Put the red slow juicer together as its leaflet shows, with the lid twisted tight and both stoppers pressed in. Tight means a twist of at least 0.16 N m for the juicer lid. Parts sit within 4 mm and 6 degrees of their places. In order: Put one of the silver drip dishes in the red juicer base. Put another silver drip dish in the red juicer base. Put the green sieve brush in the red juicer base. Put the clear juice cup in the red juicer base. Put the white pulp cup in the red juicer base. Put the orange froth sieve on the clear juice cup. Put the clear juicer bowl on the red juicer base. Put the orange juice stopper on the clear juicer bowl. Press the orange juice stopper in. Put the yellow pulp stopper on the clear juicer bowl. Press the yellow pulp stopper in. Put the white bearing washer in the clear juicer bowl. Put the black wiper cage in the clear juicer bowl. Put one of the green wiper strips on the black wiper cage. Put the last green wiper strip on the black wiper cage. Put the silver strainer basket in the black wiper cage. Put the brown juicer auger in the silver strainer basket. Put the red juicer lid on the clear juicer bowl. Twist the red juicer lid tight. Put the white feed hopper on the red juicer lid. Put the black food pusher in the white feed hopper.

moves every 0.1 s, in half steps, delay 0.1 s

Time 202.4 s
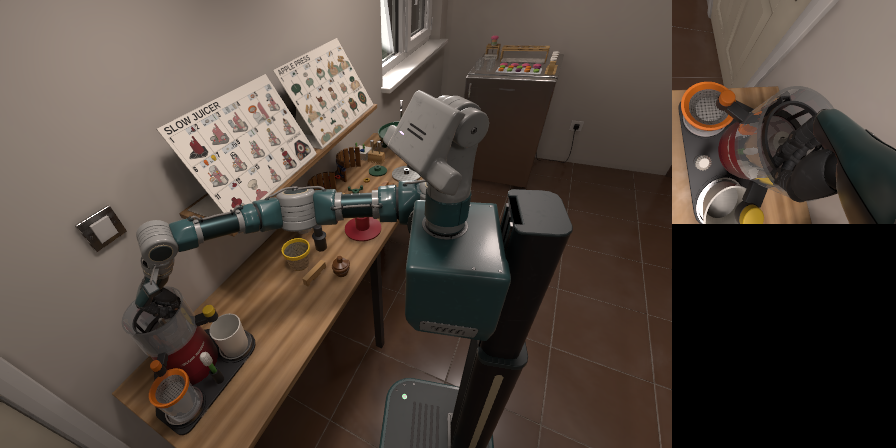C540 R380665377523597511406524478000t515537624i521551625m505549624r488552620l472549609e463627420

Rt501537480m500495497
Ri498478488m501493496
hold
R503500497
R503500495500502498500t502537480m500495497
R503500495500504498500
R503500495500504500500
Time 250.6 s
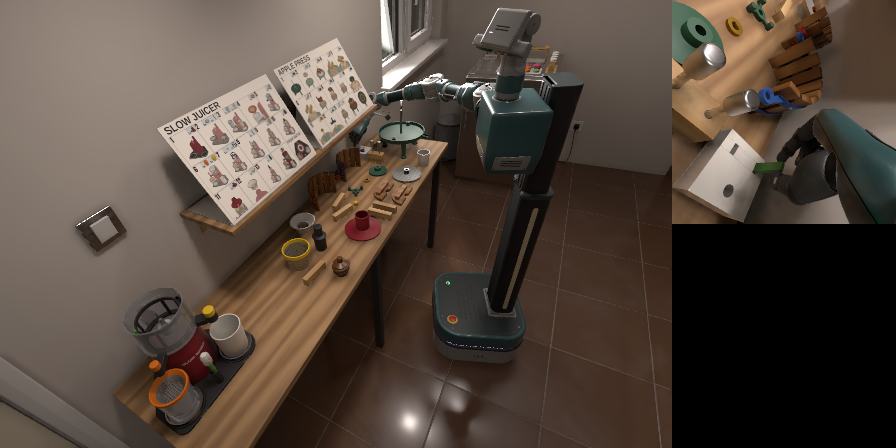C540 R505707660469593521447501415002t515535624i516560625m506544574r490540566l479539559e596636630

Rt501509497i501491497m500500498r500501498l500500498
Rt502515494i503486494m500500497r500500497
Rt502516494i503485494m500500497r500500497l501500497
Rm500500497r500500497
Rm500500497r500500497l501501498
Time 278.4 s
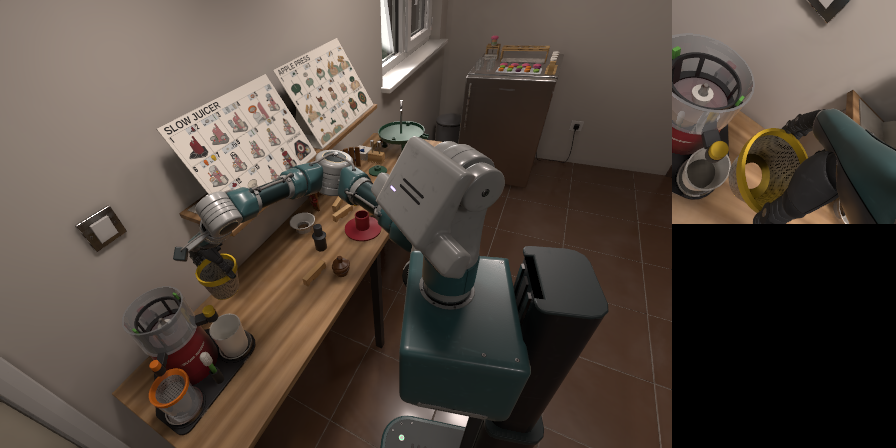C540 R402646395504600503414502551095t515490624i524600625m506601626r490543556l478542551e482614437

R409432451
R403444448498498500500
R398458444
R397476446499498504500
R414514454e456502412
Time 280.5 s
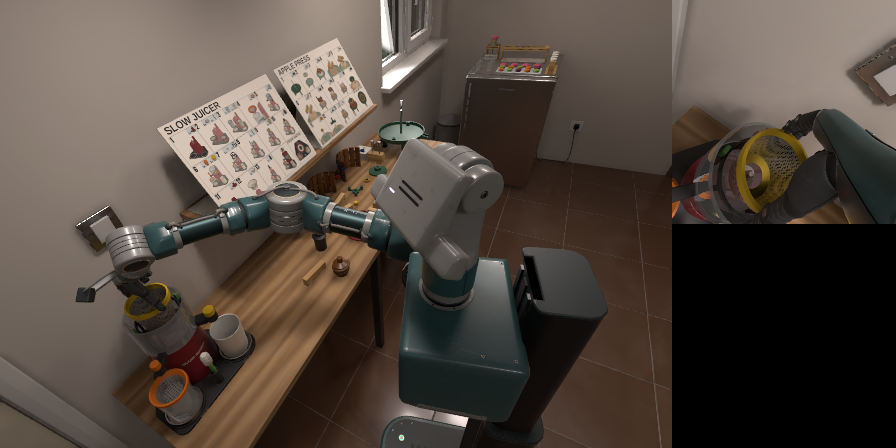C540 R368653378505600504413502549095t515490624i524600625m506601626r490543556l478542551e460615406

R503510497
R503508497
R502510498
R502510498
R502510498
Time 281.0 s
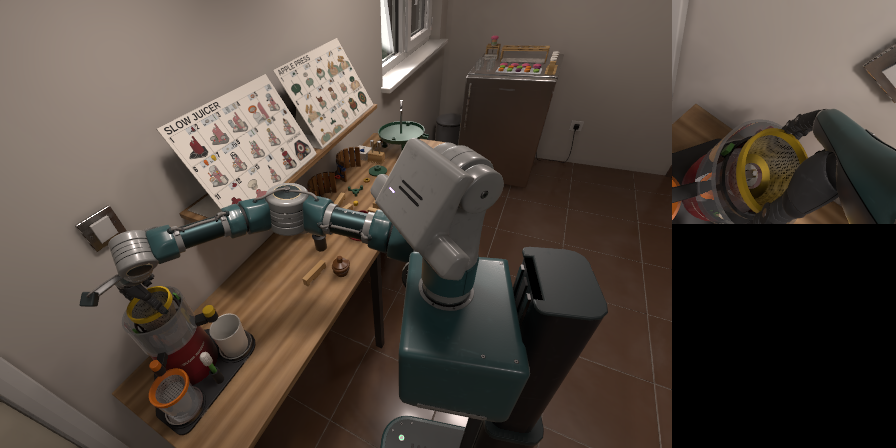C540 R368656378505600504413503549095t515490624i524600625m506601626r490543556l478542551e460617407

R503510497
R503510497
R503510497
R500510498
R500510498
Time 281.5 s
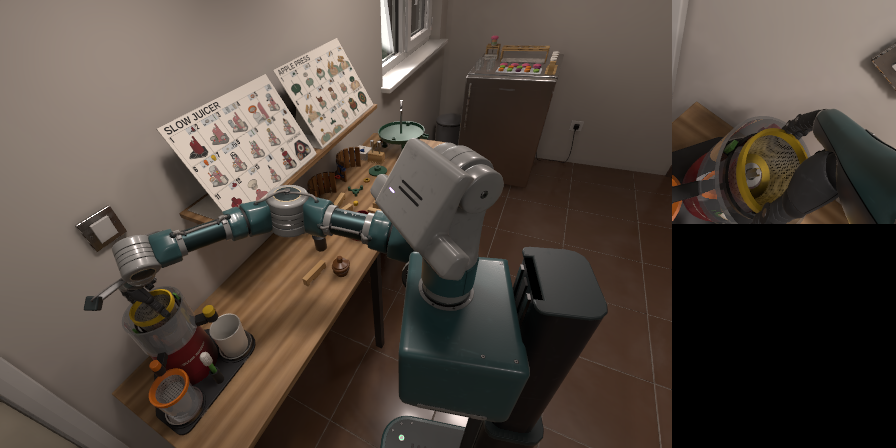C540 R368659378505600504413503549095t515490624i524600625m506601626r490543556l478542551e460618407

R503510497
R503510497
R502510498
R502510498
R503510497
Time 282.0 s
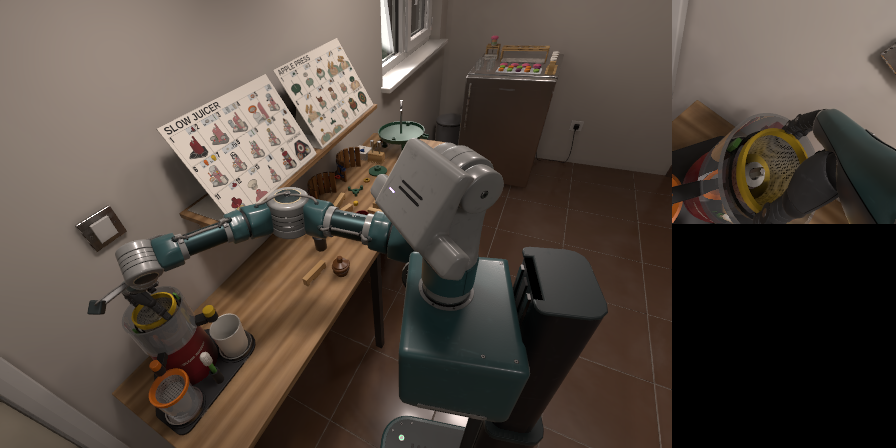C540 R368662378505600503413503549095t515490624i524600625m506601626r490543556l478542551e460620407

R503510497
R502510498
R502508498
R500504500
hold
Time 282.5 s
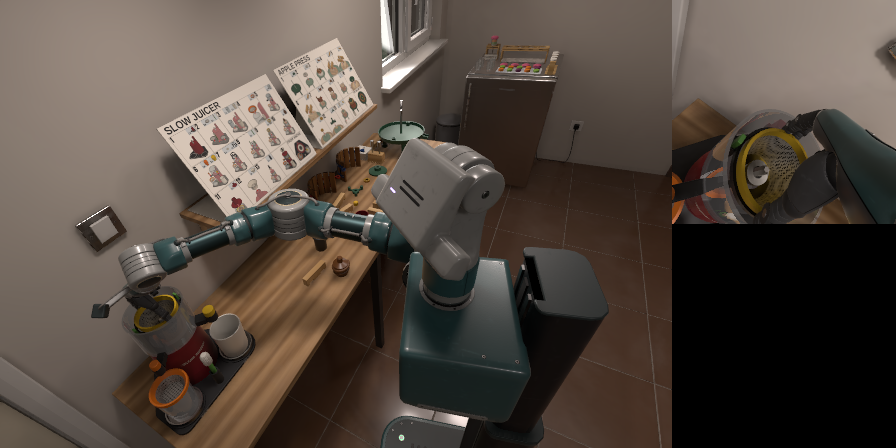C540 R369664378505600504413502549095t515490624i524600625m506600626r490543556l478542551e460621408

Rt501515503i498490501m501495500
hold
Rt500507502i499496501m500497500
Rt500501500i501501500m500501500
Rt499500500i501502500
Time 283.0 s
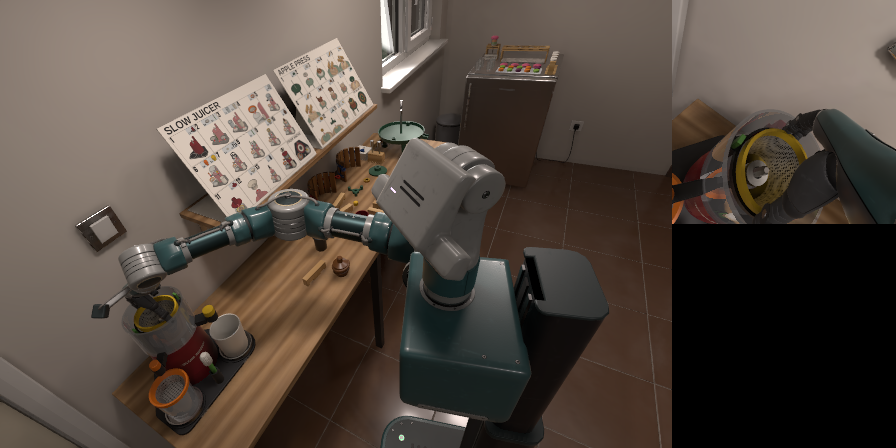C540 R368664378504600504413502549096t515488623i524600625m506600626r490543556l478542551e460621407

R502500498t500499500i500502500m500503500
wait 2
Rm500503500
Rt500498499m500504500
hold
R500500498m499504500
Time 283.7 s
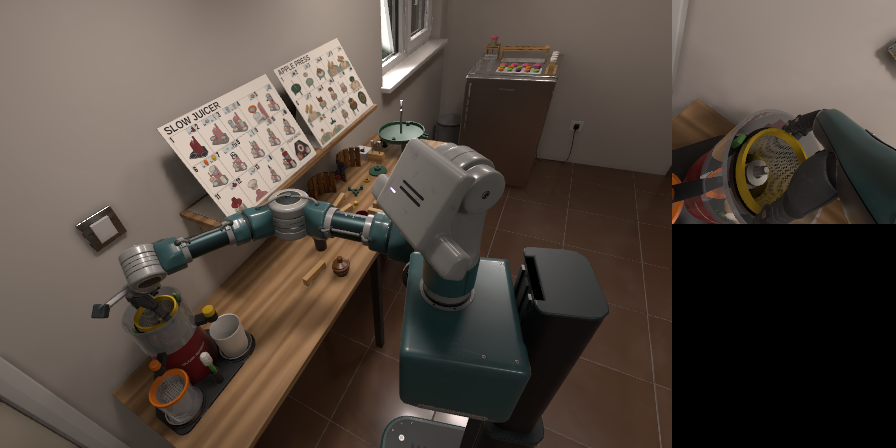C540 R369664378504600504413502549096t515488623i524603625m506601626r490543556l478542551e460621408

Rt499498499m499505499
R500490498
R502472498t500497499m500506499
R511452505t500506502i500494500m500503499r500497510l501497509e505472505
R530442511i500488500
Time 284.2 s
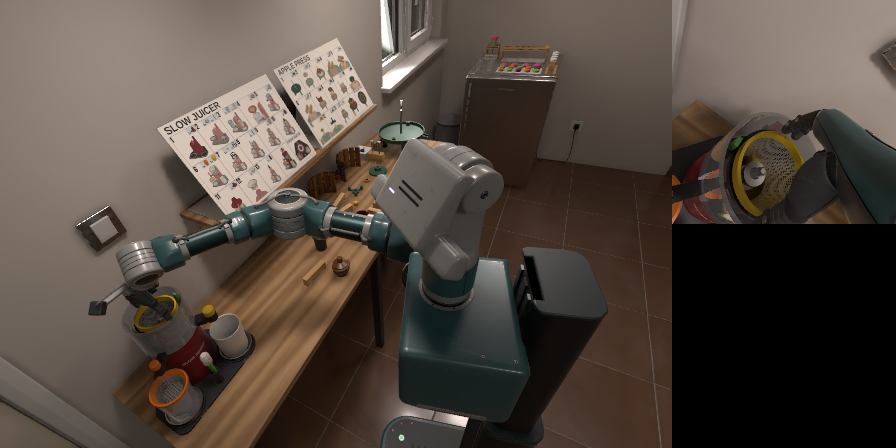C540 R369659378505600504413502549096t515488623i524600626m506605625r490542558l478541553e461618408

R558454525502502502500i500488500m501500500
R588480544i500489500
R610506557500502502500i500488500r500500501
R618520561i500488500e579512606
R618528557i500488500
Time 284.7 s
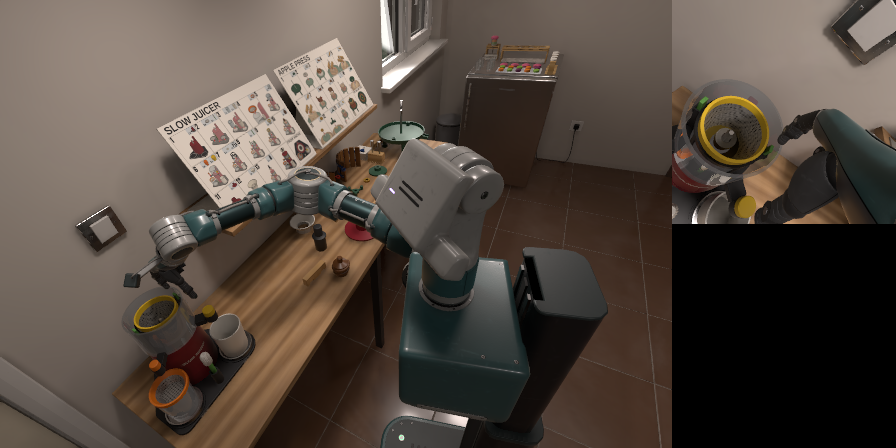C540 R390655390502600504413500550083t515494625i524580625m507605625r490540566l479539560e475617430

R617534555500502500500t500505501i500501500m499496501l500500499
R614540556t500502500i500499500m499498500
R612542558t500506500i500497500m500493500
R609542563t500509500m500489500
R606544567t500510500m500488500e620516560
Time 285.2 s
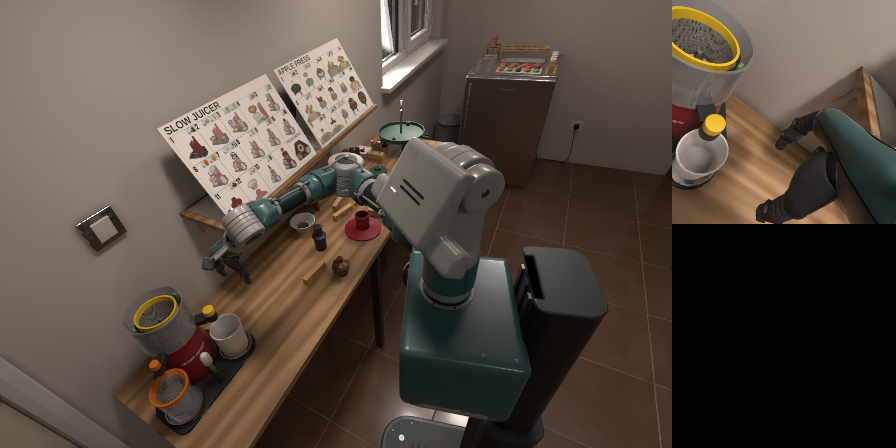C540 R419665406502600504414499551069t515502625i524573626m506597626r490540566l479539559e499623450

R603544572498500500500t500509500m500488500
R602544574t500508500m500488500
R600546576498498498500t500508500m500488500
R598546575498498498500t500509500m500488500
R598546575t500509500m500495500
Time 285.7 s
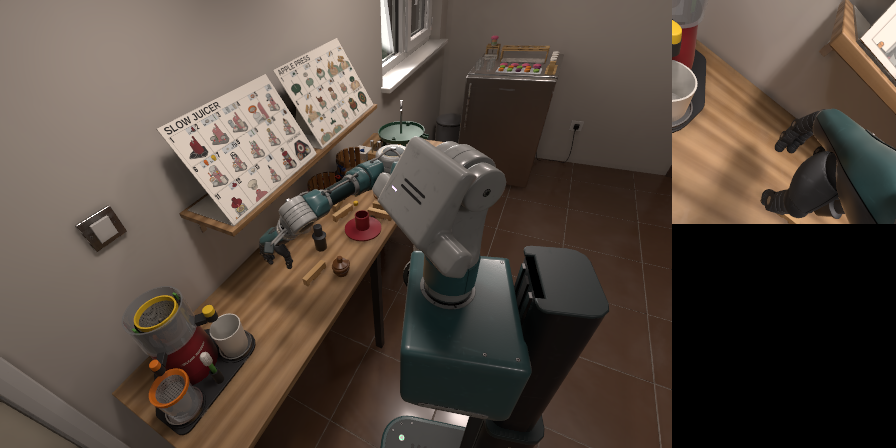C540 R444676425502600502413501550045t515515625i524572626m506577626r490540566l479539559e534627459

R598546577t500504500m500495500
R596548577t500501499i500499499m500498499
R596550577498500502500t500502500i500500499m500498500
R593552572t500502500i500501500
R587552569e601486461
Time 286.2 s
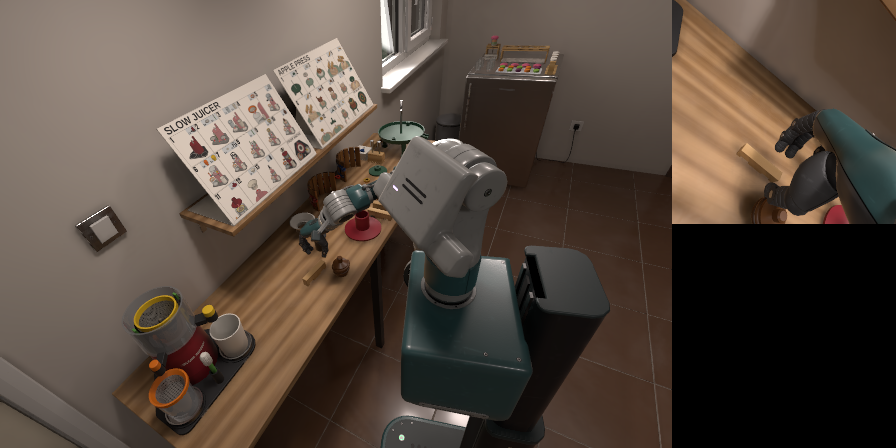C540 R468689445501600501413501550037t515521625i524572625m506573625r490540566l479539559e568624454

R570552555
R549550540
R530546521
R514540509500500500500
R504526501
